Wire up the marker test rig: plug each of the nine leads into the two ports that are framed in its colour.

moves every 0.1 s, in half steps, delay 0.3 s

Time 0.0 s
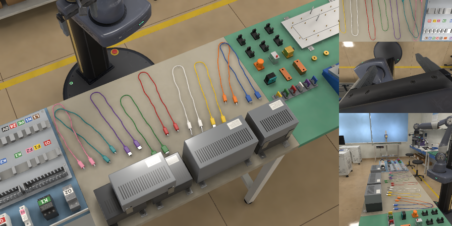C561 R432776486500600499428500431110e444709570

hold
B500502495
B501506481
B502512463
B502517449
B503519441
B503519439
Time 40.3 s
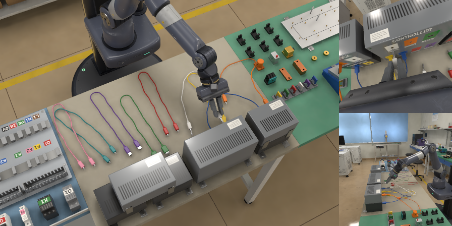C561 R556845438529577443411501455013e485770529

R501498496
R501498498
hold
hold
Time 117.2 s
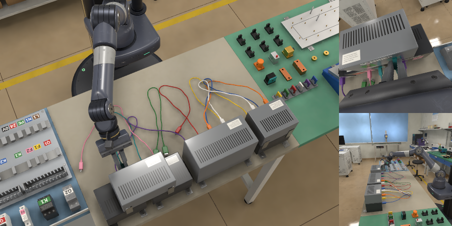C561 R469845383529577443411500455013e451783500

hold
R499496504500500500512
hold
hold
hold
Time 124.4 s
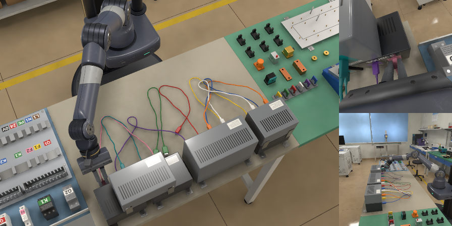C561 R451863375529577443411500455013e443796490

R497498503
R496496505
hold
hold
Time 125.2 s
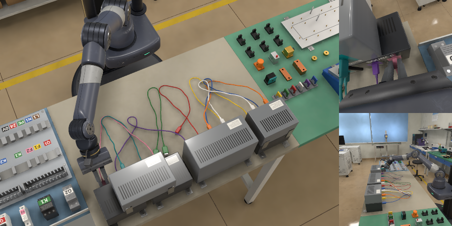C561 R451863375529576442411500455013e443795490

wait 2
R491482520
R486462538
R495434543
R513418539500500500503
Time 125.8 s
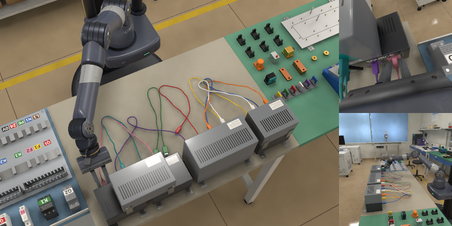C561 R450863375529576442411500455025e443795490

R530408534500502500500
R543410533500506500500
R565442539500508500500
R583476547500510500503
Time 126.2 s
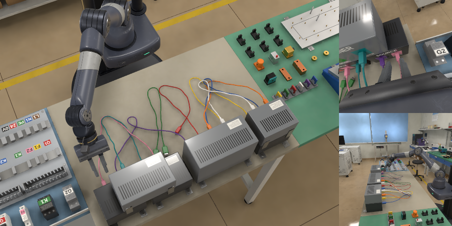C561 R450851383529576441410500456028e443784499

R590496552500512500500
R590508552500512500500
R584528550500512500500
R579546546500512500500
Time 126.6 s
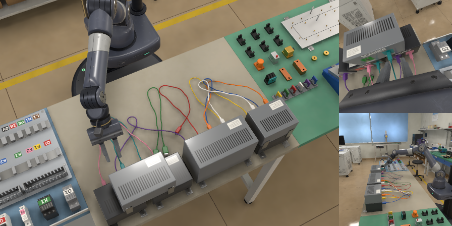C561 R463838391525576440408500461031e450774509

R577554545500512500500
R575558545500512500500
R575558545500512500500
R572556541500510500500
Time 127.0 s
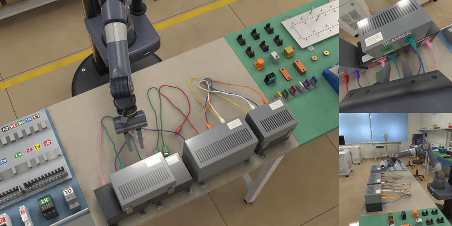C561 R482844402519576437405500470031e458769517

R560546535501508498500
R545536527
R524516515
hold
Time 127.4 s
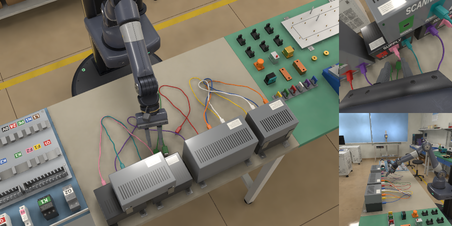C561 R499856412514576436402499478031e467769519

hold
hold
hold
R498500499
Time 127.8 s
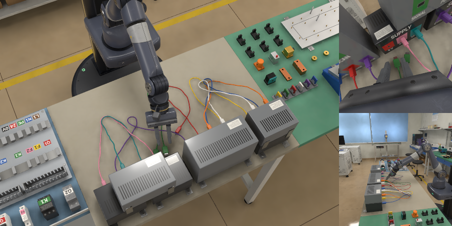C561 R505861415513576436402500480031e470770519

hold
hold
R497498501
hold
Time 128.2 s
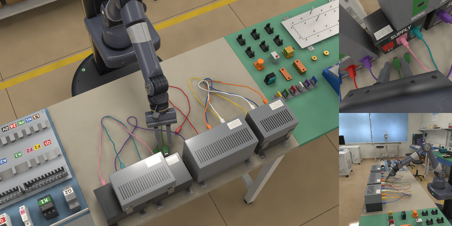C561 R505862415513576436402500480031e470770519

hold
R505522491502498501495
R510542484502494501500
R509548488
R503538497
R500522500
hold
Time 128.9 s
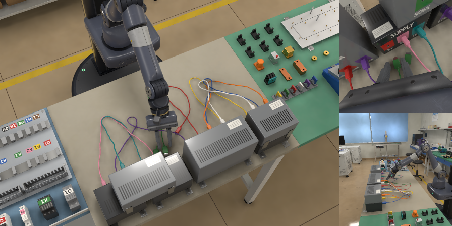C561 R506867413514577437403500478031e471773515

R496516505504500500475
hold
hold
hold
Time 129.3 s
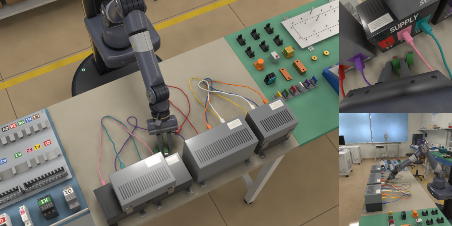C561 R506872413515576437403499477026e472775512

hold
R497472501
R492448499
R472432494500492500500
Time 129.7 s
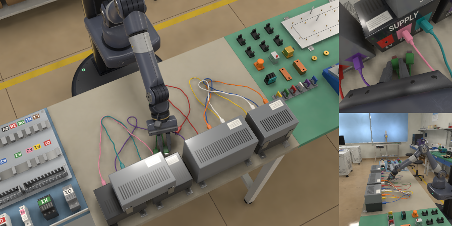C561 R506872413515576437403500477020e472775512

R449430488500482500500
R430434481500478500500
R422440474500478500500
R429446461500480500500
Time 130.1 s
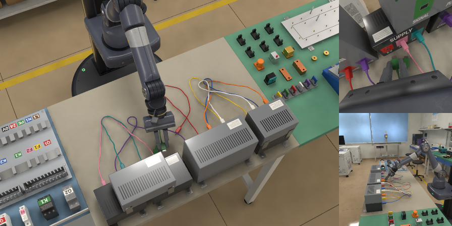C561 R502861412517576438404500473020e469772516

R443452451498482499500
R469466450498488499500
R492480457
R503492475499500502500
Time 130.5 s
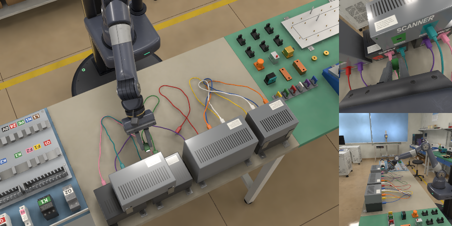C561 R487848404527576441409500458020e459770516

hold
hold
hold
hold
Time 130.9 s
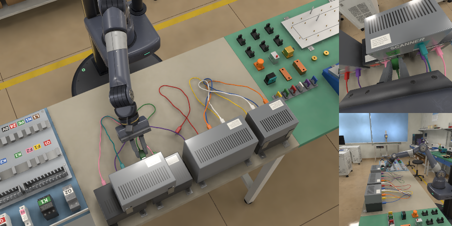C561 R485845396529576442411500455020e458774511

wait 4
R501498496
R503498491
R504498489
R503498491
R506498489
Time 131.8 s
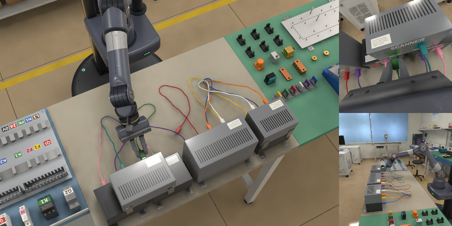C561 R485845396529576442411499455020e458774510

R508498484
R510498478
R513498475
R513498477
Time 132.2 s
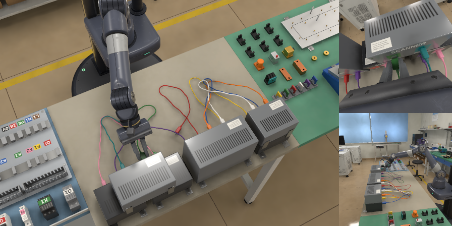C561 R486845394529576442411499455020e458775508

R508498484
R503498492
R499498504
R498498506
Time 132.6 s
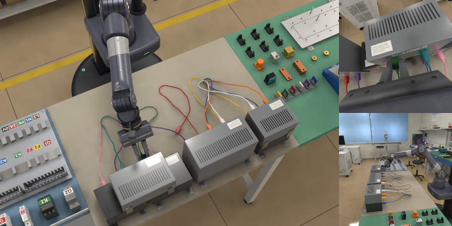C561 R487845392528578444411500455020e459777506

hold
hold
R499498504500500500511
hold
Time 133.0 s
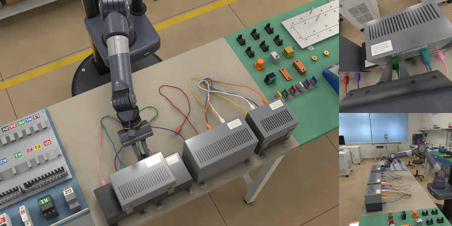C561 R487845392529576442411499455020e459776507

hold
hold
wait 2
R499498502
hold
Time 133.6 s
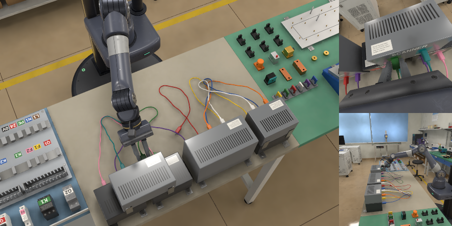C561 R487845393528576442411499455029e459776508

hold
R491482520
R487468540
R508464560
R534474570501504498497
R542490560500516500500
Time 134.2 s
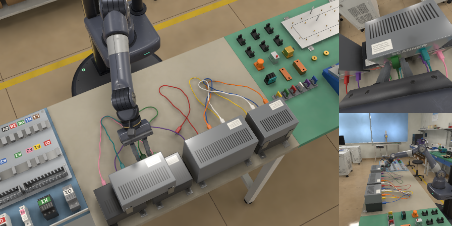C561 R486844394528576442411499455031e458775509

R538506546500528500500
R536518537500534500500
R534524536500534500500
R532526535501534498500
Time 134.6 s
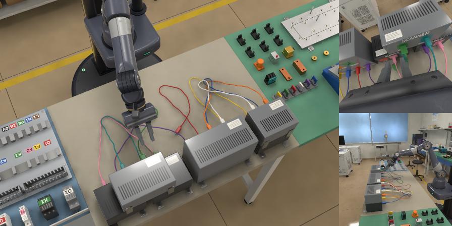C561 R491838407526576440408499460028e460767521

R530526534501536498497
R531526533500536500500
R533526533500536500500
R532528535501534498500
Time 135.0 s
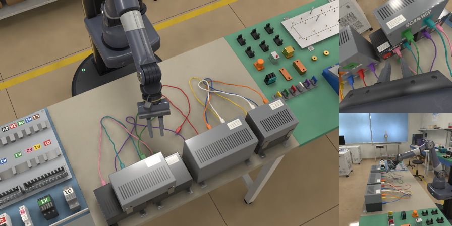C561 R499843415510576436401500484028e465765526

R532528535501534498500
R532528535500536500500
R532528535498536499500
R531528537498534499500
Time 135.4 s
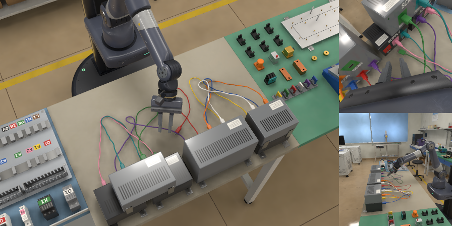C561 R506850423494576436401500511025e472767527

R531526537501532498500
R532526535501526498500
R529524530500516500500
R517514519
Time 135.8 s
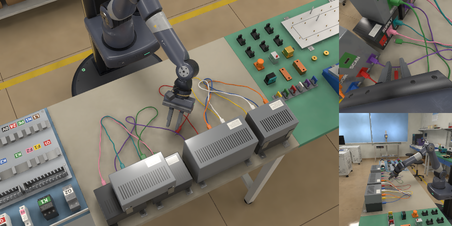C561 R513856431477576439407501536025e481770525

hold
hold
hold
hold
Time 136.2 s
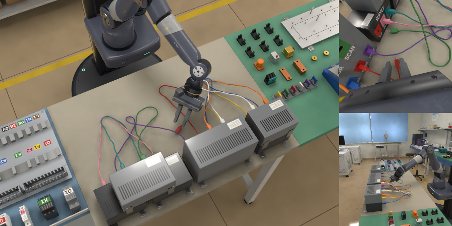C561 R520861437469576443412501548025e488774525

hold
hold
R498498499
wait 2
R497500501
hold
R497512497500504500500
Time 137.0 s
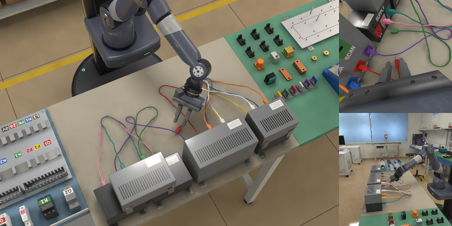C561 R519861437470576443412501548025e488774525

R493536489501512498500
R494550487501512498500
R496548492500506500500
R499532497
R497514501
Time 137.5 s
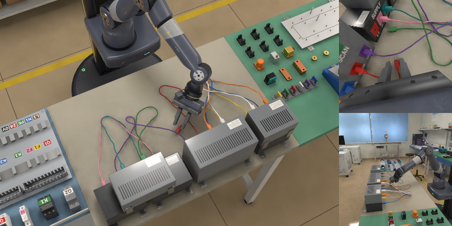C561 R519867435467577445415501553025e489776522

hold
R499498502
R499498502500500500475
hold
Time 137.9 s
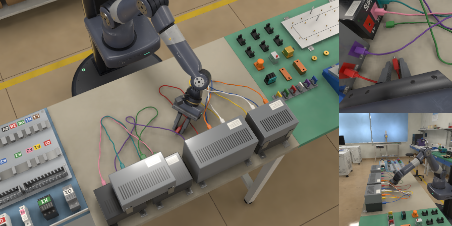C561 R518872434466577446416501554025e492779519

hold
hold
hold
hold
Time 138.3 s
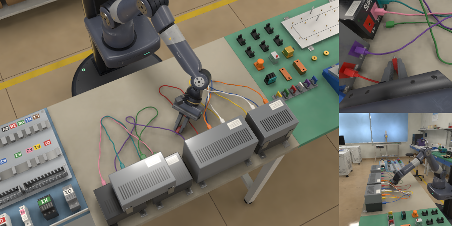C561 R519872435466577446416501554014e492779519

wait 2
R502476507
R504452512500498500500
R501446509500486500500
R494454500500474500500
R482466491500468500500
R475478487500466500500
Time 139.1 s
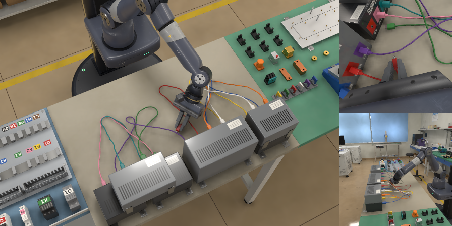C561 R519868436466577445415501553013e491777521

R470488483500466500500
R469492480500466500500
R470496478501466498500
R472500477501464498500
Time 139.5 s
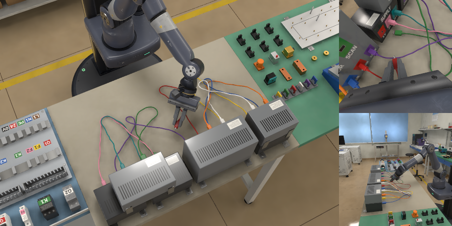C561 R516860434479577439406501533013e483770526

R475500476500464500500
R475500474500464500500
R478500473500464500500
R481502472500466500500
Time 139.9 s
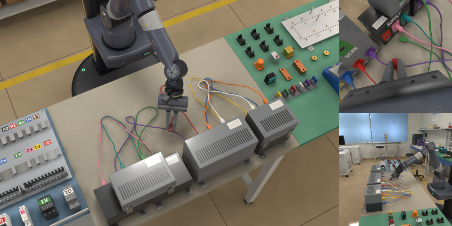C561 R510859429496577436400501507013e475767527

R486504467500466500500
R492506465500464500500
R499512463500466500500
R506516462500470500500
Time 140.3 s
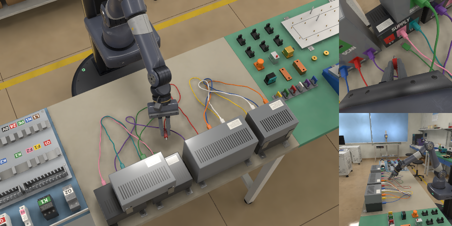C561 R506860423513576437402501481013e469767524

R511516457500482500500
R515512459
R510508474
R502502494498500499500
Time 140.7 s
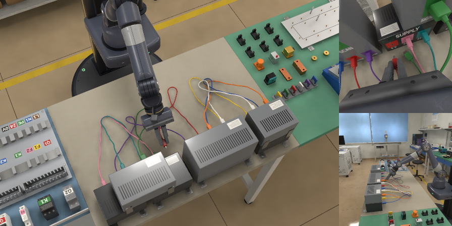C561 R505862414528577442409501458013e467771516

R499496502
hold
hold
hold
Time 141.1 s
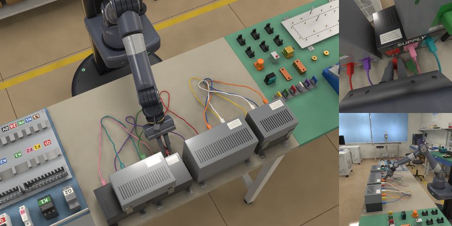C561 R507864408529576443411501455013e468775511

hold
R499498502
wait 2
R501496496
R501494492
R501494492
R500496494
R502498494
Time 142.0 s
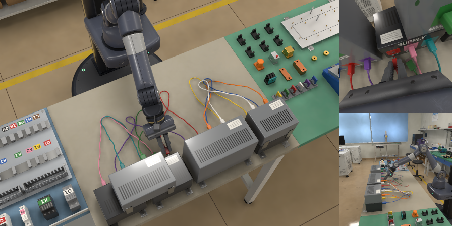C561 R508864408530576442411501455013e468775511

R503500492
R507500488
R508498484
R510498478
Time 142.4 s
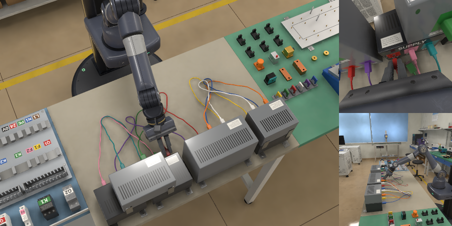C561 R508863406530576442411501455013e468776510

R513498475
R510498478
hold
R505498493
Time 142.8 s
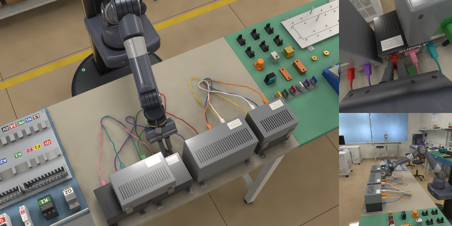C561 R509864404529577444411501455013e469778508

R499498504
R498498506
hold
hold
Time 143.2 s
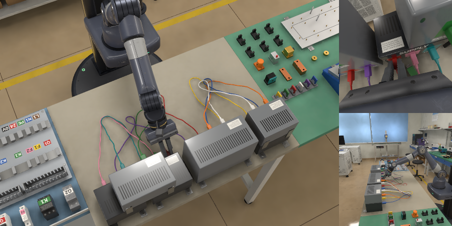C561 R509864404529577444411501455013e469778508

R499496504500498500512
hold
hold
hold
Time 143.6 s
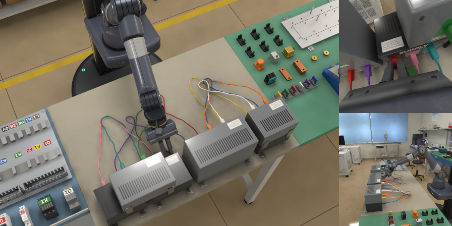C561 R509864404529576442410501455013e469777508

hold
hold
R491486518
R481472534500500500489
R464468546500490500500
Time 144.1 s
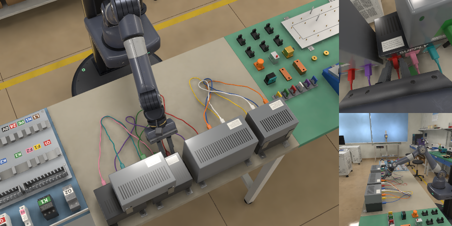C561 R509863404530576442411501455025e469777509

R450478548500480500486
R448494536500480500500
R454508520500484500500
R474510507500490500500
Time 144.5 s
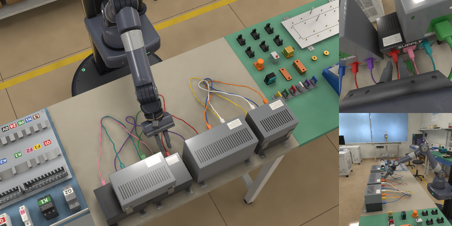C561 R505859410531576443412501452015e466772514

hold
hold
hold
hold
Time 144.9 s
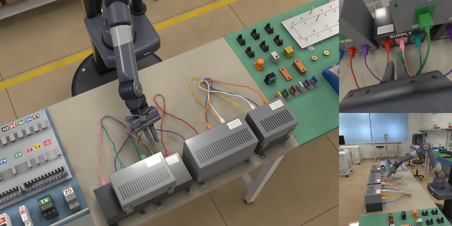C561 R496859415538576447418500442010e460770517

R499514497499502502500
R500528496
R502536494
R500536494500500500518
R496528492
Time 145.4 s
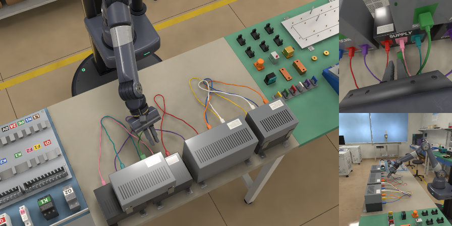C561 R496861415537576447418500442010e460770516

R492516493
R490506492
R488502491
R490502492
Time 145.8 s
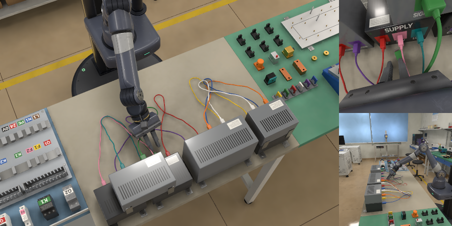C561 R496868413537576447418499443023e461773512

R495504492
R501506485
R506508483
R510508484
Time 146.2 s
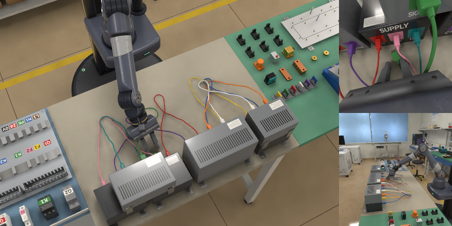C561 R494870411537576447418499443028e461775510

R510506484
hold
R503500497
hold
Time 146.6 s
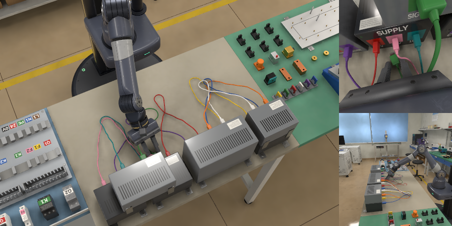C561 R495871408537576447418499443028e461777507

R500500500500500500472
hold
hold
hold
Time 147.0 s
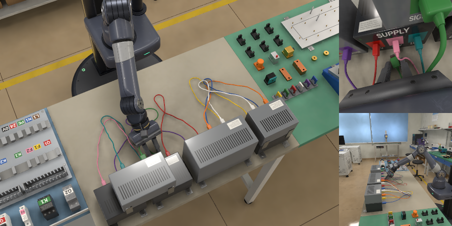C561 R496872407537576447418499443028e462778506

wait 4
R506482517
R511462534
R516434538498502499500
R525418537500506500500
